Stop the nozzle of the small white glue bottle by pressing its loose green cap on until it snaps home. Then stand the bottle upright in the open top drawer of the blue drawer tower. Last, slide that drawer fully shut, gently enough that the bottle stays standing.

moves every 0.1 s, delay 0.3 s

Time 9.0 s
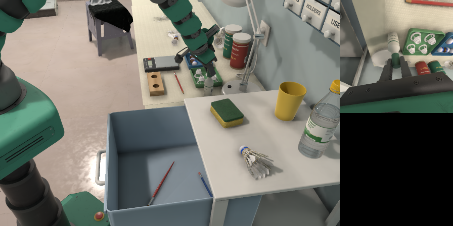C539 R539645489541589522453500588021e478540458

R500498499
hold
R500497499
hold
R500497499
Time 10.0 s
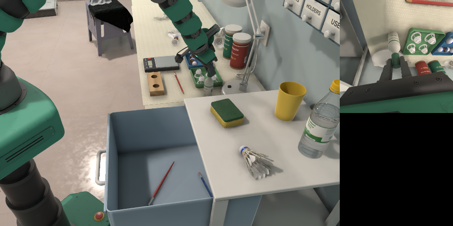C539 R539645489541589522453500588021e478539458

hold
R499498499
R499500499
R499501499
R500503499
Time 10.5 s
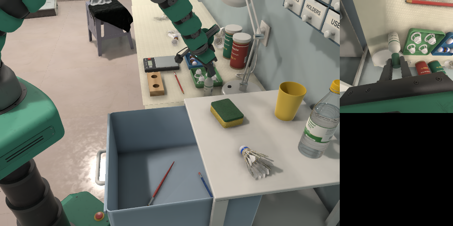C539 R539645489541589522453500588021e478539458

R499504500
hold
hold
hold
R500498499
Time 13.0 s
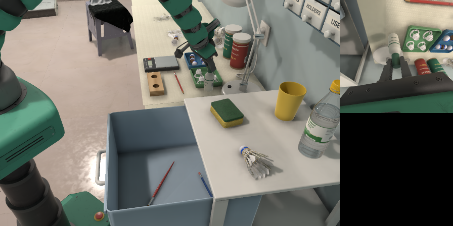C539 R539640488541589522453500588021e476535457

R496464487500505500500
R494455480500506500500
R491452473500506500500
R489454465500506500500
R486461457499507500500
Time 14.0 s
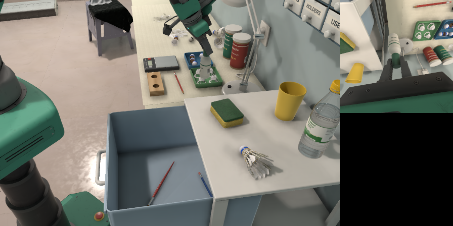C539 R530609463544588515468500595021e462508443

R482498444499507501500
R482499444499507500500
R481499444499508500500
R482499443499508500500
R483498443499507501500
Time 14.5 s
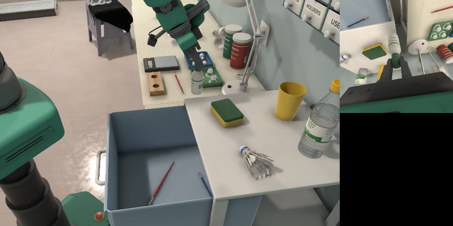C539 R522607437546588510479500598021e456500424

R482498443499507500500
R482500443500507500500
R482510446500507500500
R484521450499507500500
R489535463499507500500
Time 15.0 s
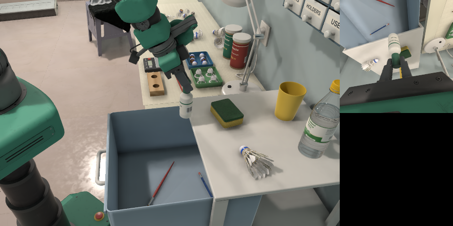C539 R511607405547588504493500600021e450497403

R493547475499507500500
R497554487499507500500
R499555495499507500500e533548496
R500556498499506500500e533551496
R499556499500505500500e531554495
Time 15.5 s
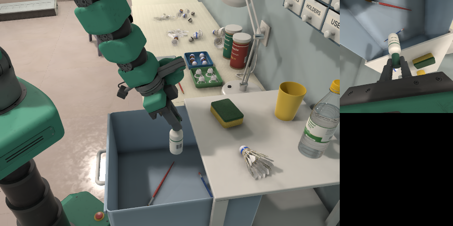C539 R504625386547588498505500600021e453506385

R500553499
R500549499
R499540500
R500529500
R499519500
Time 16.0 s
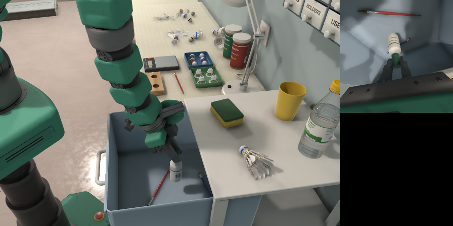C539 R504652385546589494513500599021e469533382

R500514499
R500512500
R500509500
R500504500
hold
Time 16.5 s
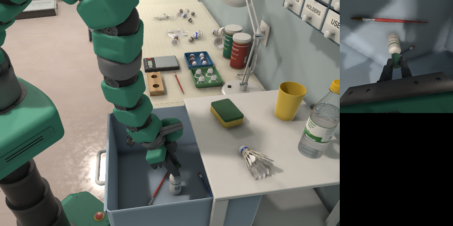C539 R504668385546589494513500599021e475548379

hold
R501504500500500500529
hold
hold
hold
R499495499
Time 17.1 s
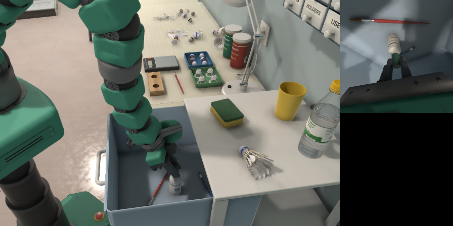C539 R504669385547588494513500599032e475551379

R500490499
R500481500
R500471500
R499462500499499502500
R498456500499498506500
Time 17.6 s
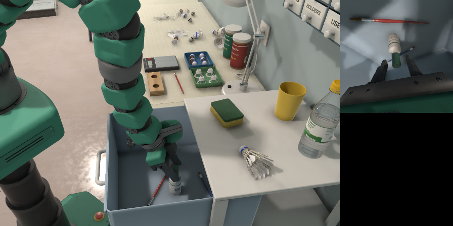C539 R504668385547588494513500599050e475550379

R494453498499497509460
R488452492499496510460
R477461483498496511460
R466477472498497511480
R458492466499496512500
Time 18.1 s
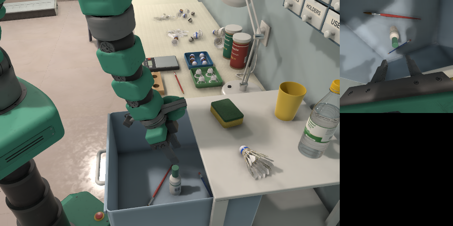C539 R502646384539592494509502600035e469528385

R455498463499496511500
R454501464499496511500
R455501464499495511500
R455501464500494510500
R455500464500494509500
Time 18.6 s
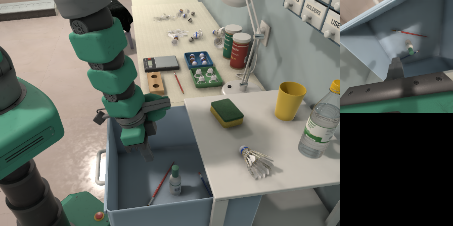C539 R483638369523597495501505600000e457514377

R457501464500494509500
R459505466501494509500
R467513473501495507500
R480524483
R491527492
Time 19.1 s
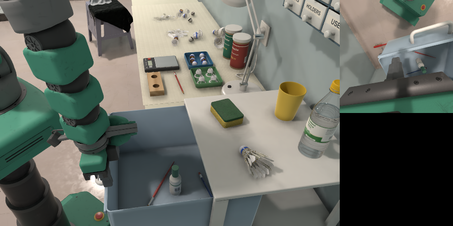C539 R460638351507600497489504599000e446513359

R497521497
R499510499
R501504500
hold
hold
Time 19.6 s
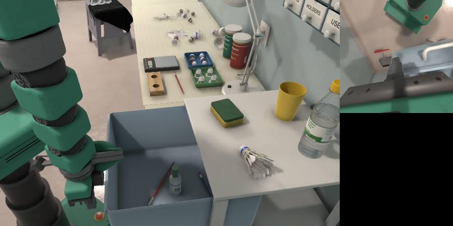C539 R452649345503600498486502599000e446522348

hold
R502499500499500499500
R506499501
R513499502498500497500
R519499502497499495500
R524498502496499493500
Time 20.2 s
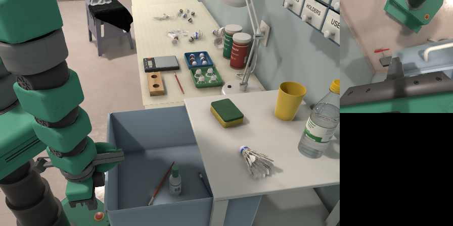C539 R452650345504600497486503599000e447523348

R529498502495499491500
R536498503494499489500
R538497503495499489500
R540496503496499489500
R540495503496498489500
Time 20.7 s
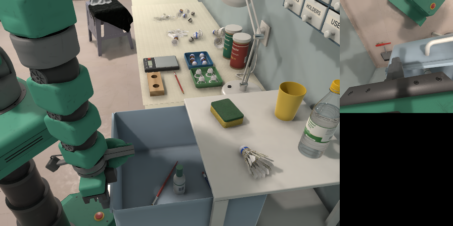C539 R462650346513599492486510598000e452524354

R540495503497498490500
R540494503498499492500
R539494504499499493500
R538494504500499494500
R537495505
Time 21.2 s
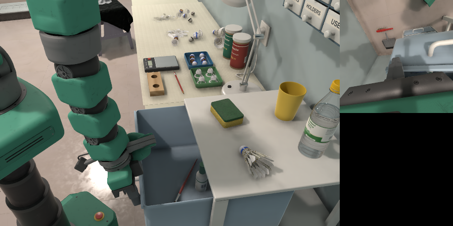C539 R480650348529595485486520597000e459527362

R538495505501499496500
R538495505
R536495505501500496500
R534494505
R528494504
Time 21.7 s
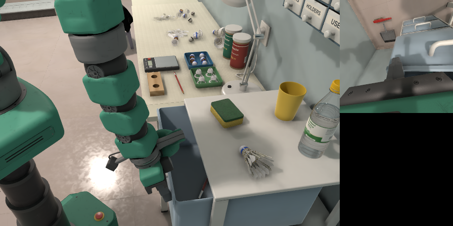C539 R499650350534593485486521597000e467529366

R524494503500499497500
R519494502
R515494502500499497500
R514494502
R512494501500500497500
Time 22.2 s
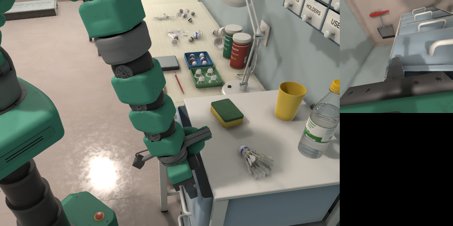C539 R514650353536592486486520597000e473531368

R510494501
R508494501
hold
hold
hold
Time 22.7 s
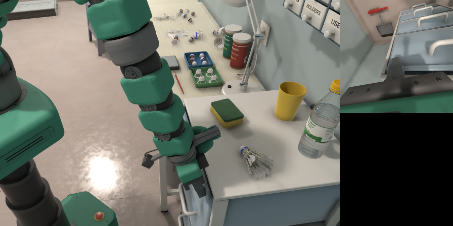C539 R519650353537592487486519597000e475532369

R507494500
R508494501
hold
R505494500
hold
hold
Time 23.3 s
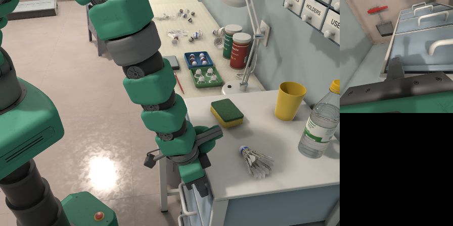C539 R520650353537592487486519597000e476532369

R501493500
R496491499
R486487497
R476485495500500500540
R469479495499500501540
R469472495499500502540
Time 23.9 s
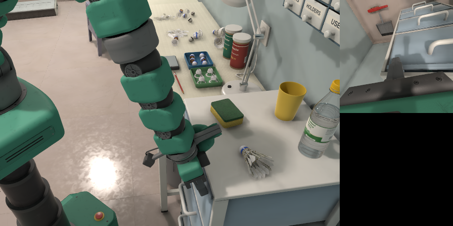C539 R519648353538591487486520597000e475531369

R474469495499500502540
R479475496500500502540
R486481498500501501538
R491488498500501501500
R496494499
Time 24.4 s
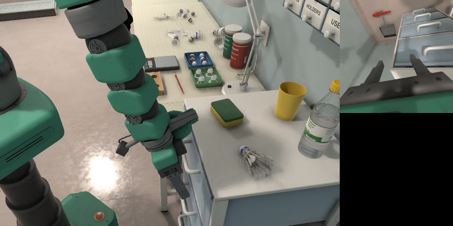C539 R504636351537592485486521597083e463519368

hold
hold
hold
hold
hold
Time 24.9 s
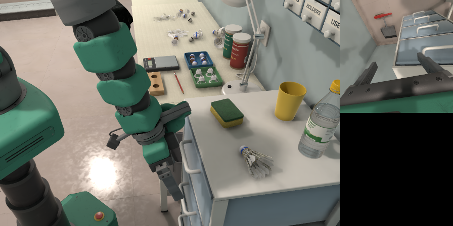C539 R501632351537592485486521597110e458514368

hold
hold
hold
hold
hold
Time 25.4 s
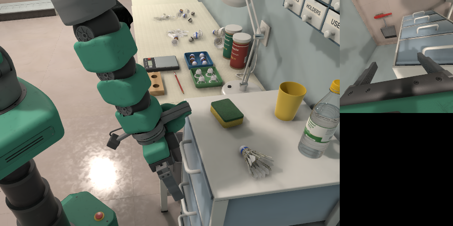C539 R501632351536592485486521597110e458514368

hold
hold
hold
hold
hold
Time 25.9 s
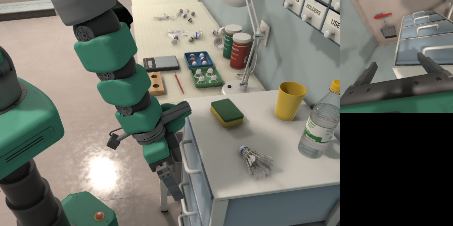C539 R501632351536592485486521597110e458514368

done
